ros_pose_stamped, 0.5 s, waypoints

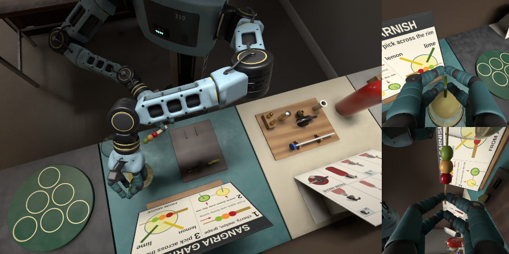R 448 112 231, 51 86 0, 0 0 -100, 0, tips 19 -6 130, 19 6 130, -19 2 128, -19 -8 129. L 671 92 260, 69 16 -71, 22 -97 0, 0, tips 19 7 130, 19 -8 131, -19 -9 131, -19 10 131. Camera 620 229 795, -32 -7 -95, -34 94 5
right_pose: {position: {x: 0.4484, y: 0.1120, z: 0.2308}, orientation: {x: -0.684, y: 0.187, z: -0.185, w: 0.681}}
right_gripper: {position: 0.0000}
right_thumb: {thumb_x: 0.0192, thumb_y: -0.0057, thumb_z: 0.1299}
right_index: {index_x: 0.0186, index_y: 0.0063, index_z: 0.1300}
right_middle: {middle_x: -0.0186, middle_y: 0.0017, middle_z: 0.1277}
right_ring: {ring_x: -0.0186, ring_y: -0.0075, ring_z: 0.1286}
left_pose: {position: {x: 0.6709, y: 0.0921, z: 0.2597}, orientation: {x: -0.917, y: -0.104, z: -0.381, w: 0.044}}
left_gripper: {position: 0.0000}
left_thumb: {thumb_x: 0.0186, thumb_y: 0.0066, thumb_z: 0.1304}
left_index: {index_x: 0.0186, index_y: -0.0078, index_z: 0.1306}
left_middle: {middle_x: -0.0186, middle_y: -0.0092, middle_z: 0.1312}
left_ring: {ring_x: -0.0186, ring_y: 0.0099, ring_z: 0.1310}

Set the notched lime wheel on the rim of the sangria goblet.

right_pose: {position: {x: 0.4484, y: 0.1122, z: 0.2308}, orientation: {x: -0.684, y: 0.187, z: -0.185, w: 0.680}}
right_thumb: {thumb_x: 0.0191, thumb_y: 0.0203, thumb_z: 0.1128}
right_index: {index_x: 0.0176, index_y: -0.0307, index_z: 0.1000}
right_middle: {middle_x: -0.0186, middle_y: -0.0296, middle_z: 0.1010}
right_ring: {ring_x: -0.0186, ring_y: 0.0265, ring_z: 0.1025}
left_pose: {position: {x: 0.6709, y: 0.0922, z: 0.2599}, orientation: {x: -0.917, y: -0.104, z: -0.382, w: 0.044}}
left_gripper: {position: 0.0410}
left_thumb: {thumb_x: 0.0186, thumb_y: 0.0281, thumb_z: 0.1315}
left_index: {index_x: 0.0186, index_y: -0.0288, index_z: 0.1316}
left_middle: {middle_x: -0.0186, middle_y: -0.0262, middle_z: 0.1312}
left_ring: {ring_x: -0.0186, ring_y: 0.0259, ring_z: 0.1310}
